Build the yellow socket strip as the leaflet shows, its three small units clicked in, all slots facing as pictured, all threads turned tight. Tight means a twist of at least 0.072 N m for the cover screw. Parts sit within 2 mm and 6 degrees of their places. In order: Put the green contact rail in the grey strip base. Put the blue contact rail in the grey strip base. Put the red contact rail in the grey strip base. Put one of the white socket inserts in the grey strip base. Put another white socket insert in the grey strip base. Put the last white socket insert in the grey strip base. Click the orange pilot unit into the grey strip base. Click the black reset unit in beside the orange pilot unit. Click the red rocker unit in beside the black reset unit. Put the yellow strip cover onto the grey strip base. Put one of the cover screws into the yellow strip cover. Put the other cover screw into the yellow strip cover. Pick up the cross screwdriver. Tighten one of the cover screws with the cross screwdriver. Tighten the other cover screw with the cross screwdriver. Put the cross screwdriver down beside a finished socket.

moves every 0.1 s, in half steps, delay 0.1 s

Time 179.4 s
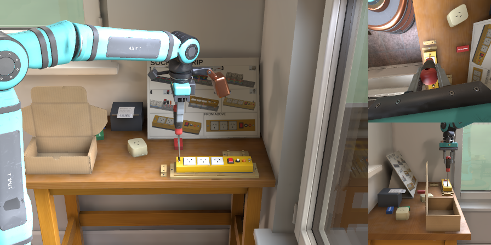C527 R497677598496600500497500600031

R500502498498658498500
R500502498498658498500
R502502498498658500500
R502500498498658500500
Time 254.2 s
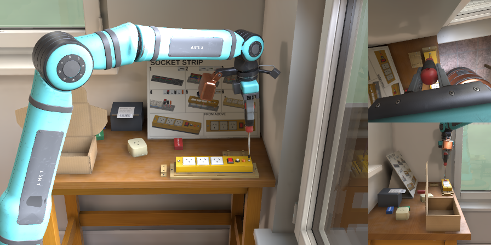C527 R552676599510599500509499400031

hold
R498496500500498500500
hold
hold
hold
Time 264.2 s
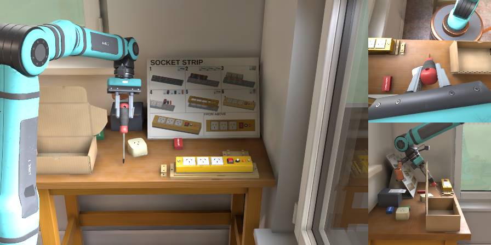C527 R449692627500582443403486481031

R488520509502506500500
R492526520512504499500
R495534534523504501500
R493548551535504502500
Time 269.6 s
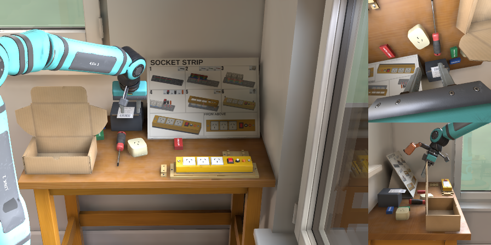C527 R456689635495590543400498492043

R532456442518506496500
R519472465
R510486481
hold
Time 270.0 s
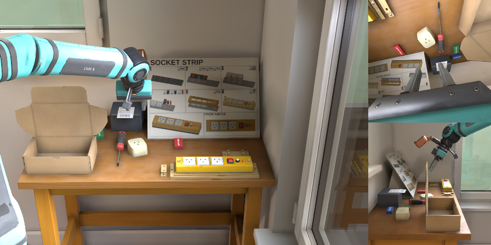C527 R461682626497586551400500495043

hold
hold
hold
hold
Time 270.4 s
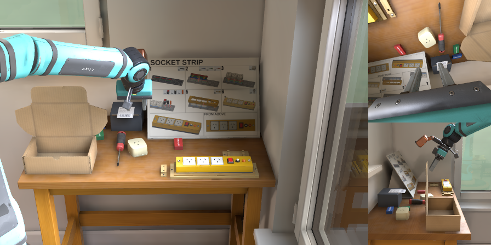C527 R461682626498586551400500495043

hold
hold
hold
hold
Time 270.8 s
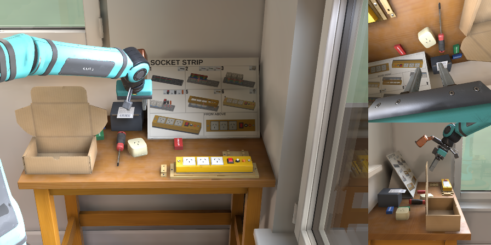C527 R461682626498586551400500495043

done
